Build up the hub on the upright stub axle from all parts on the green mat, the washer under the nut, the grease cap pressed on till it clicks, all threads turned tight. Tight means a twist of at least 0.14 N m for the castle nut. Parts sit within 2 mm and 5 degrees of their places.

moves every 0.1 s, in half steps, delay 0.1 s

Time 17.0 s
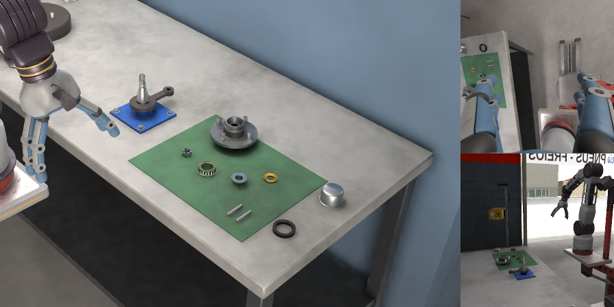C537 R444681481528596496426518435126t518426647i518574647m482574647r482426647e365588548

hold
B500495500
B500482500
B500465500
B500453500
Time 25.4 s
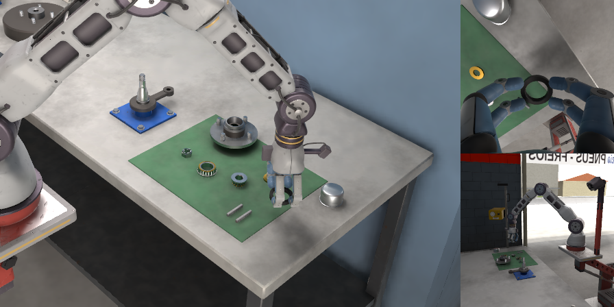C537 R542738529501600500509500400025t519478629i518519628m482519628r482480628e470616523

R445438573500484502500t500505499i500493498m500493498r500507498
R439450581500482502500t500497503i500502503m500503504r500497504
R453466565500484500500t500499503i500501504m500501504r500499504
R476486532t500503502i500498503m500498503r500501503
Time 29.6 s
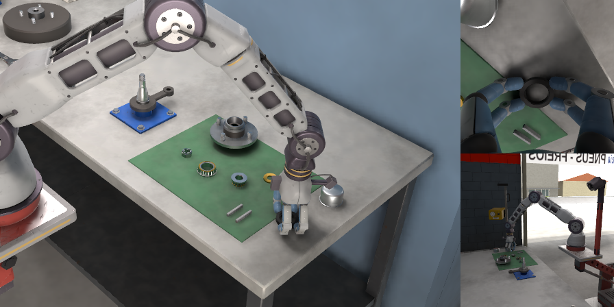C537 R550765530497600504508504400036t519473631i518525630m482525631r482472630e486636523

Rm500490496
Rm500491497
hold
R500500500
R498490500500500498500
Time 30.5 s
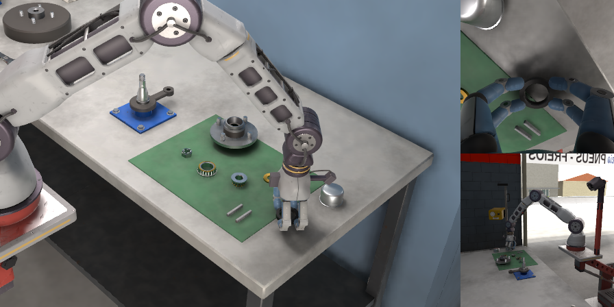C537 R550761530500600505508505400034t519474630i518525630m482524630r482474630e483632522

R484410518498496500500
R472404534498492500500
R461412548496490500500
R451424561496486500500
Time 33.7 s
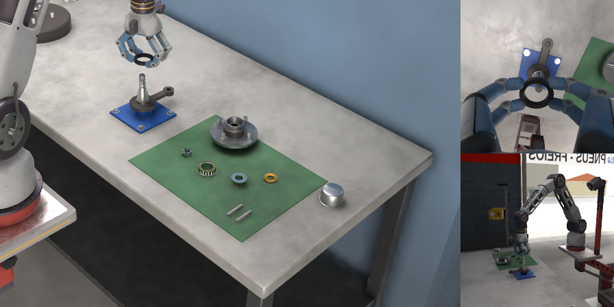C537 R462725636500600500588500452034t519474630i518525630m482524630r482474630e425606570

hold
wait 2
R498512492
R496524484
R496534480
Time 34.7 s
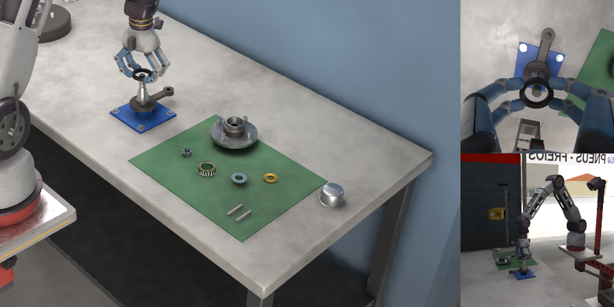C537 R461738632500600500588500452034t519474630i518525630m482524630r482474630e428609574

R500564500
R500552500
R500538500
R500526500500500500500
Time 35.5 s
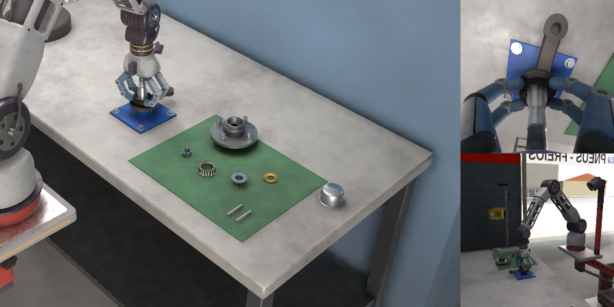C537 R461753632500600500588500452034t519474630i518525630m482525630r482474630e432617581

Rt500499500i500500501m500501500r500500501
R500504500i500501500r500499500
Rt500499500
Rt500499500i500501500m500501500r500499500
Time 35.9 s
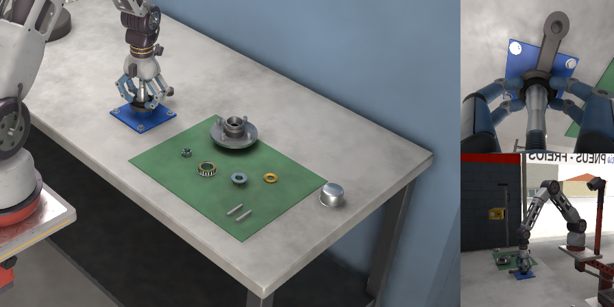C537 R461754632500600500588500452036t519473630i518526630m482526630r482473630e432617582

Rt500496500i500503500m500503500r500497500
Rt500495501i500505501m500504501r500495501
Rt500495501m500505501
Rt500496501i500505501r500496501
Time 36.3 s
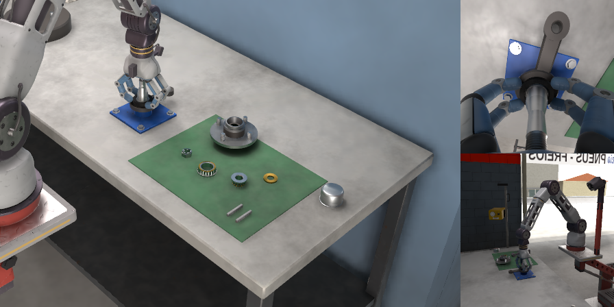C537 R461754632500600500588500452042t519470630i518528630m482528630r482470630e432617582

Rm500504501r500496501
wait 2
R500500498
R500482498t500500501i500501501m500500501r500500501
R500456500t500503500i500496499m500496499r500505499
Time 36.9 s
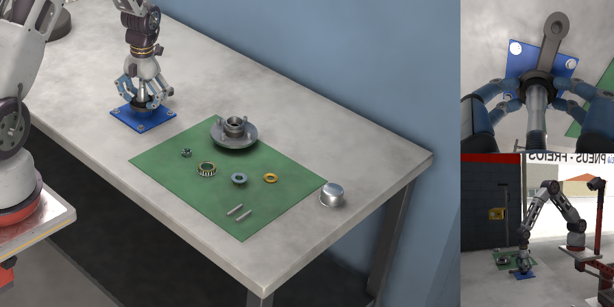C537 R461754632500600500588500452049t519467630i518532630m482531630r482467630e432616581

R500422502t500505499i500493498m500493498r500508498
R500402500502500498500t500501500i500500501m500501500r500501500
R504396494512504494500i500503501
R508408486522508488500
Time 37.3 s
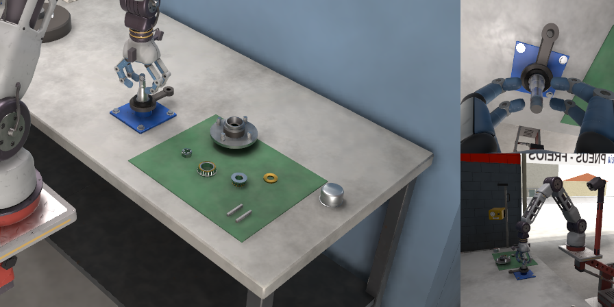C537 R461740632501600501588500452041t519471630i518527629m482527629r482472629e428610574

R516434472528512486500
R524464460528518486500
R529486454528520486500
R529494454530520484500
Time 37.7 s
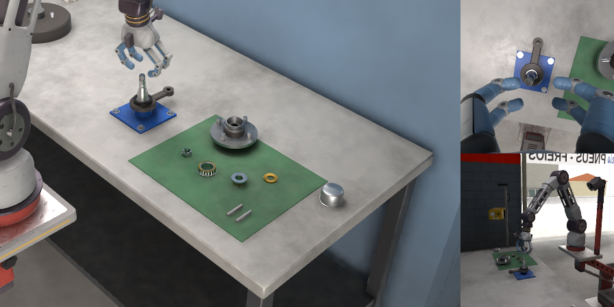C537 R464725627511598518583501444046t519469631i518531630m482531630r482470630e422599558

R529498456530522484500
R529500456530522484500
R529502456528522486500
R531502452528522486500
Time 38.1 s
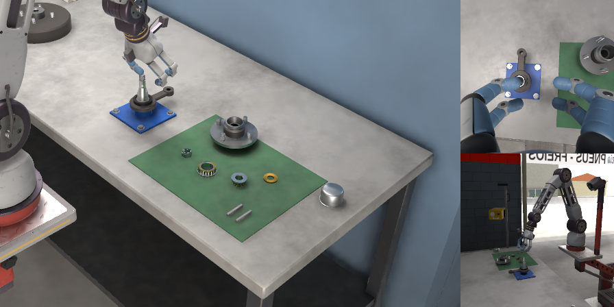C537 R471725618526590535574505433046t519469631i518531630m482531630r482470630e420595549

R535502448528524486500
R539502442526526488500
R545506435520530494500
R549508431512534502500
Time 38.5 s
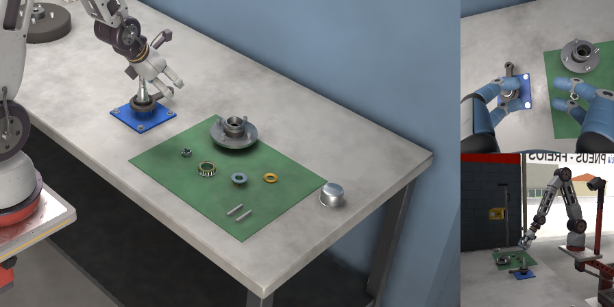C537 R478725608541579546562513423046t519469631i518531630m482531630r482470630e421594544

R549510433502534512500
R547510439494532518500
R543512447488528524500
R537512454486524526500
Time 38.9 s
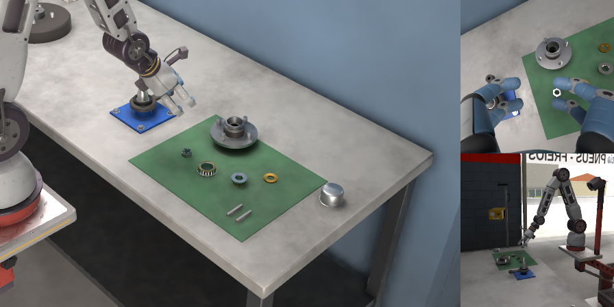C537 R489727593545581537539520410046t519469631i518531630m482531630r482470630e426594540

R536514458484522528500
R534518460484522528500
R534522462484522530500
R534524462484520530500
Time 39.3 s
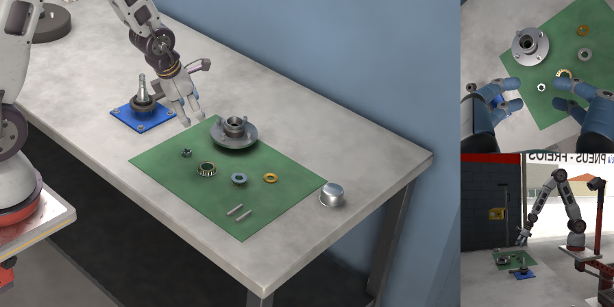C537 R495730585534591524522517404046t519469631i518531630m482531630r482470630e430595540

R532530464482520530500
R530538466482518530500
R528550468484518528500
R526562472484516526500
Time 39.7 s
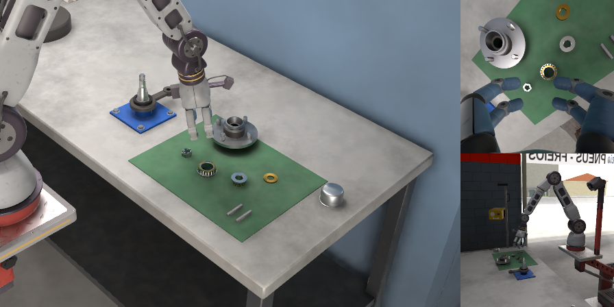C537 R502738576513599508504507400046t519469631i518531630m482531630r482470630e445603543

R518564480488512520500
R510560488494508512500
R504542494
R502526498498500502500
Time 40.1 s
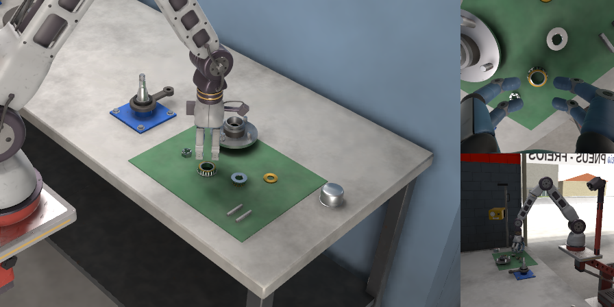C537 R505750572500600501495501400046t519469631i518531630m482531630r482470630e457611547

R500510500
hold
hold
hold
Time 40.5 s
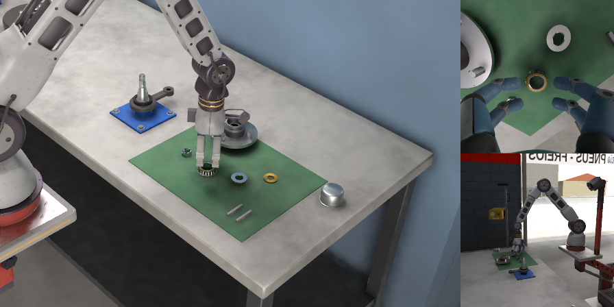C537 R505753572500600500495500400046t519469631i518531630m482531630r482470630e458612548

hold
R498520502
R498540502
R500550502
R500544500i500499500m500499500r500501500
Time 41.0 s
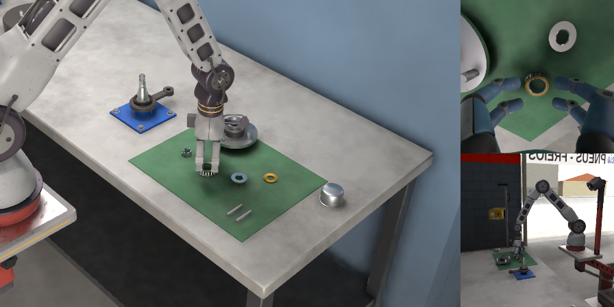C537 R505759572499600500495500400046t519469631i518531630m482531630r482470630e461616550

R500536500t500503500i500495500m500495500r500505500
R500524500
Rt500505500i500495500m500495500r500504500
R500504500t500505500i500495500m500495500r500504500
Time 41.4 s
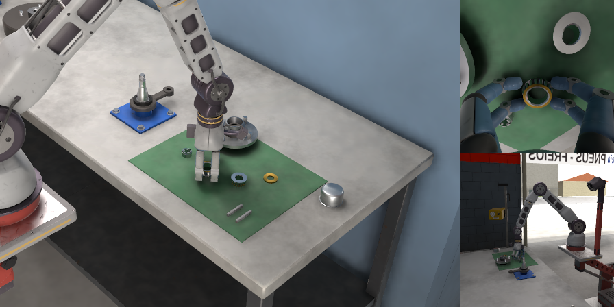C537 R505764572500600500495500400038t519472630i518527630m482526630r482474630e464619552

Ri500495500m500495500r500504500
Ri500495500m500501500r500504500
Rt500503500i500501500m500501500r500499500
Rt500503500i500501500
Rt500500499i500497499m500497499r500502499
R500502500500500500500t500501499i500493498m500494498r500506498
Rm500494498
Rt500502499
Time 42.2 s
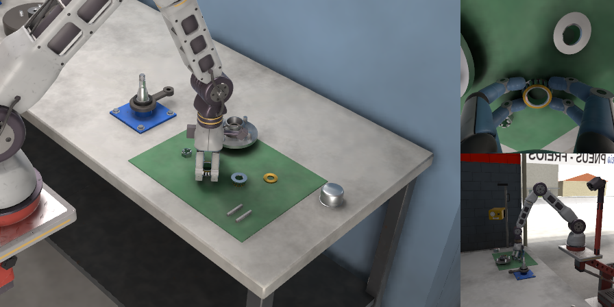C537 R505764572500600500495500400032t519476630i518524630m482525630r482475630e464619552

R500500500
R500490500
R500478500
R500460500500496500500
R498444502500492500500
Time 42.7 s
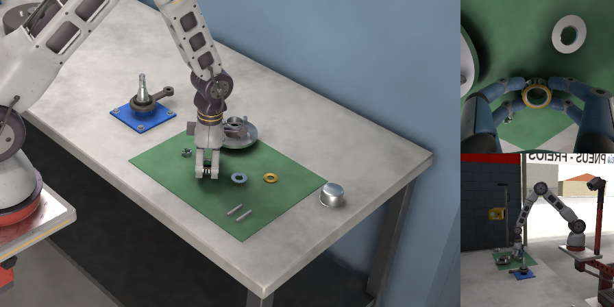C537 R505760572500600500496500400032t519476630i518524630m482524630r482475631e462617550

R494420510500486500500
R488404518500480500500
R476402532500472500500
R465410546500468500500
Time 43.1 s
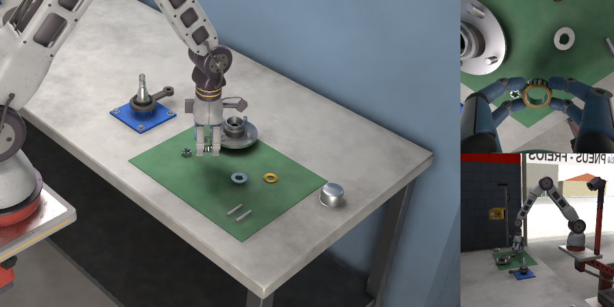C537 R502742576501600500510500401032t519476630i518524630m482524630r482475631e450606547

R457426559500464502500
R453440565500462502500
R451458571500460500500
R447470575500462500500
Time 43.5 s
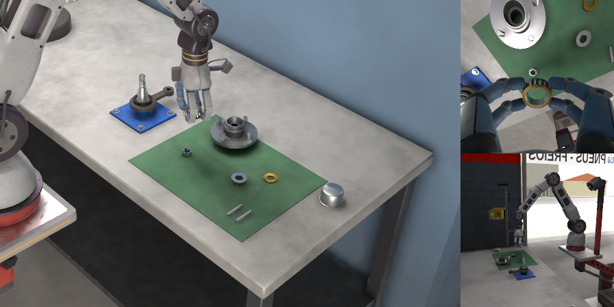C537 R494730587500600500533500406032t519476630i518524630m482524630r482475631e441602548

R443482579500462502500
R441488581500462502500
R439494581500460500500
R439498583502460500500
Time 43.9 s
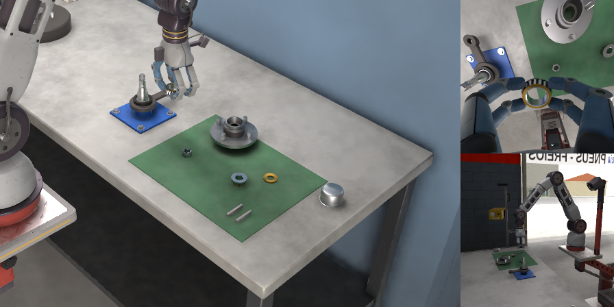C537 R480726606501600499561499421032t519476630i518524630m482524630r482475631e432601555

R439500585502462502500
R439500585500462502500
R439502583500464500500
R443508577502468500500
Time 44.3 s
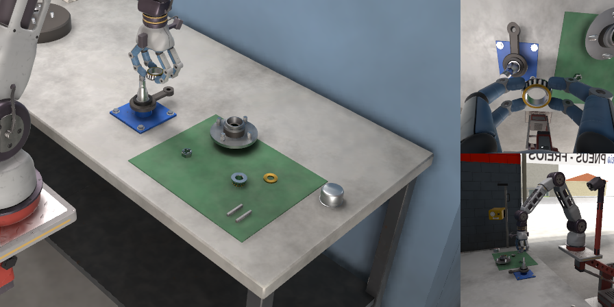C537 R467726623501600499580499441032t519476630i518524630m482524630r482475631e427603564

R457518559502476502500
R472524536500484502500
R488518516500492500500
hold
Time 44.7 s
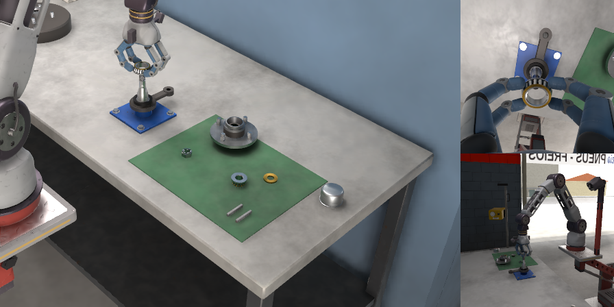C537 R461730632500600499587500451032t519476630i518524630m482524630r482475631e426606569

R500498500502500500500i500495498r500507497
hold
R500502500
R502518500
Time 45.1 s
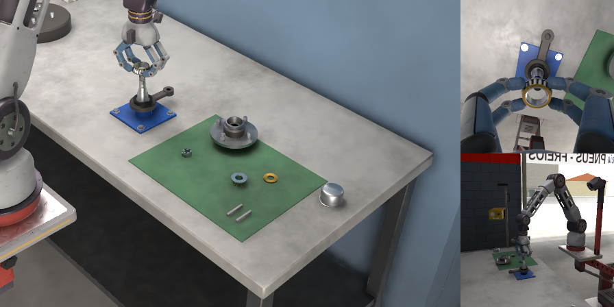C537 R460730632500600500588500452032t519476630i518524630m482524630r482475631e426606570

R502534498
R502548498
R500554498
R500556500
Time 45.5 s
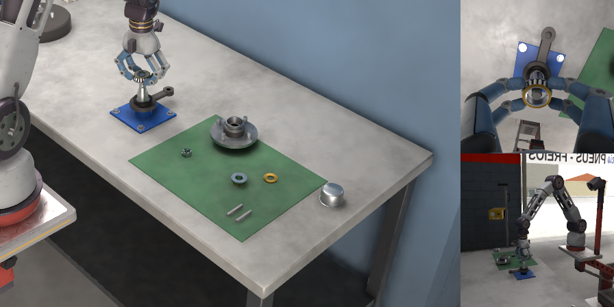C537 R461738632500600500588500452032t519476630i518524630m482524630r482475631e428609573

R500548500
R500536500
R500524500
R500516500
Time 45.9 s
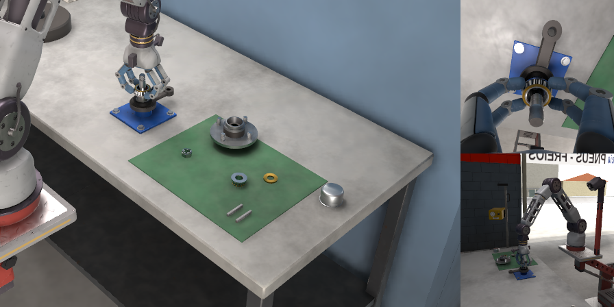C537 R461748632500600500588500452032t519476630i518524630m482524630r482475631e431614578

R500514500
R500516500
R500516500t500502500i500496499m500496499r500506498
R500510500t500501500i500499500m500499500r500502499
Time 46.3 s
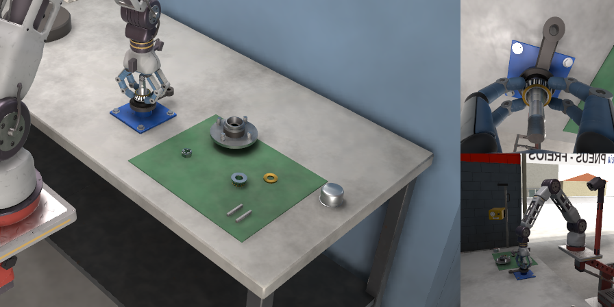C537 R461751632500600500588500452032t519476630i518524631m482524630r482475631e432616580

R500504500t500499500i500501500m500501500r500499500
hold
Rt500498500i500501500m500501500r500498500
Rt500498500i500502500m500502500
Rt500496500i500504500m500504500r500496500
Ri500505500r500495500
Ri500503500r500495500
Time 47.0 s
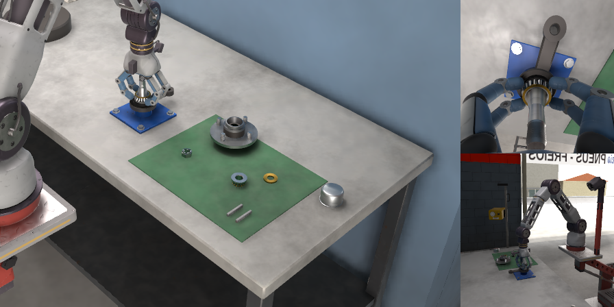C537 R461752632500600500588500452038t519472630i518527631m482528631r482472630e432616580

Ri500502500r500499500
hold
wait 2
R500496500
R500476500t499500500
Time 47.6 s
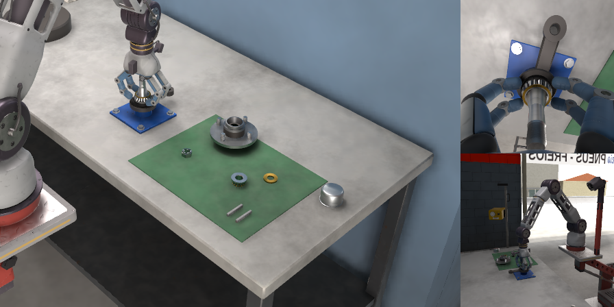C537 R461752632500600500588500452043t519471630i518529631m482529631r482470630e432616580

R500448500
R500418500504500498500
R500404498510500496500t500498500i500502500m500502500r500499500
R504410494520502490500t500495503i500505503m500505503r500496503
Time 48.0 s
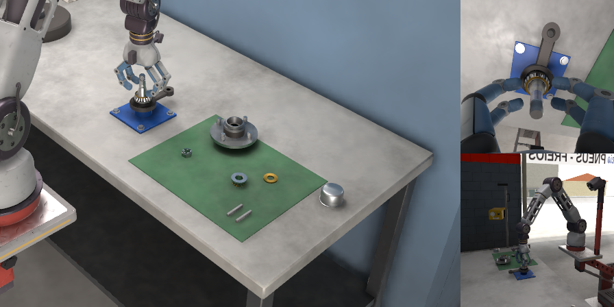C537 R461739632501600502588500452043t518471630i518529631m482529631r482470630e427608572

R512430490528502484500i500505504m500506504r500495504
R524454484532502480500m500504503
R534472480532504480500
R542488478532504478500
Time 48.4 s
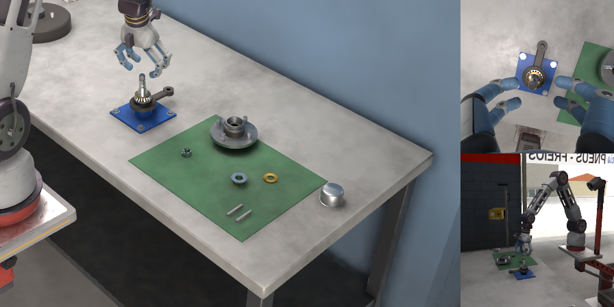C537 R465726630513597522587499450053t518466633i518535634m482535634r482465634e422599558

R542494478532504476500
R542500478532504476500
R544502475530504476500
R554502473530506474500
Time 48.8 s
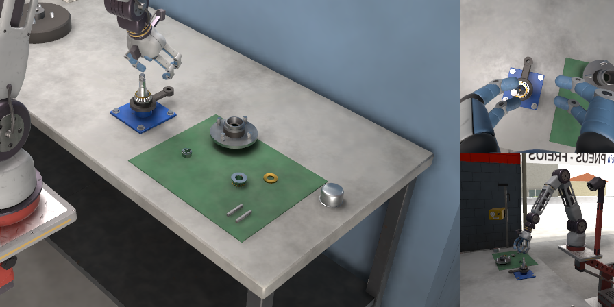C537 R474725626530586542585497447053t518466633i518535634m482535634r482465634e422597553

R564502467526508474500
R578506461512510480500
R588506459498510490500
R584506465484508504500
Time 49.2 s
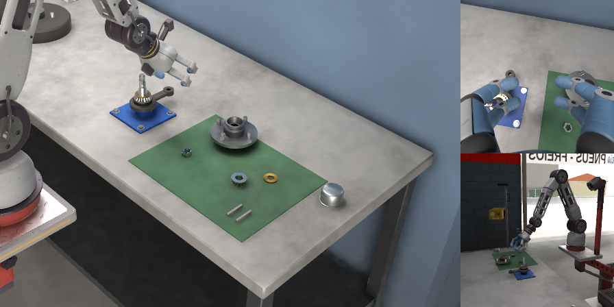C537 R488725619545574550581491442053t518466633i518535634m482535634r482465634e429598552

R572506471474506516500
R560506477470506522500
R554506479470504524500
R550504479472504528500
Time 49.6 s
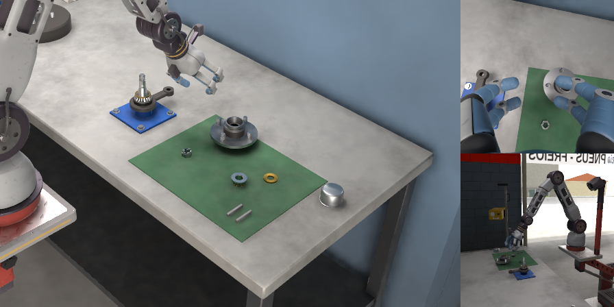C537 R502727613538586534579489440053t518466633i518535634m482535634r482465634e435601552

R548508481472504528500
R546512483472502528500
R548518483472502528500
R552526481474502530500
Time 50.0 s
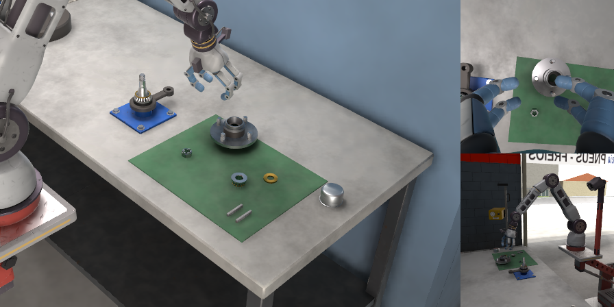C537 R512729609519597516580494440053t518466633i518535634m482535634r482465634e446608556

R550534479476502528500
R542542482482502520500
R528546488490502512500
R516536494496500506500
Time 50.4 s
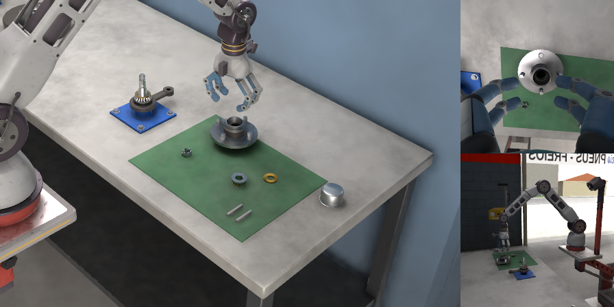C537 R520735605503600502580499440053t518466633i518535634m482535634r482465634e457617560

R506522498
R500508502
hold
hold
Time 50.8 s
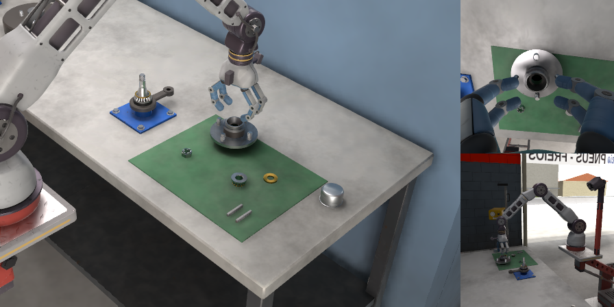C537 R522741604500600500580500440053t518466633i518535634m482535634r482465634e460621561

hold
hold
R498524500
R498546500
R498558500
